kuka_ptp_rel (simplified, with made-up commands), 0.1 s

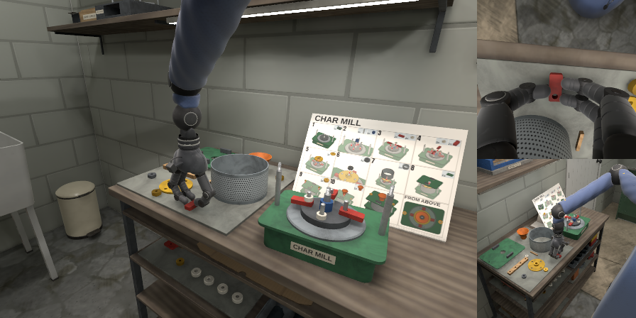R joints 98 31 -118 108 -65 -2 60, 707 -135 29, 1 0 -100, -26 97 0, 15, tips 0 -21 159, 15 17 161, -15 17 160. Torso joints 738. Base. Camera 351 -758 433, 61 71 -35, 76 -65 1

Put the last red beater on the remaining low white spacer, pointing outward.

PTP_REL {A1 0.92, A2 1.31, A3 -0.21, A4 -0.09, A5 -0.22, A6 0.84, A7 -1.65}
GRIP(0.2)
SET_thumb({thumb_x 0.0, thumb_y 1.2, thumb_z -0.3})
SET_index({index_x 0.0, index_y -1.0, index_z -0.7})
SET_torso({t1 -2.4})
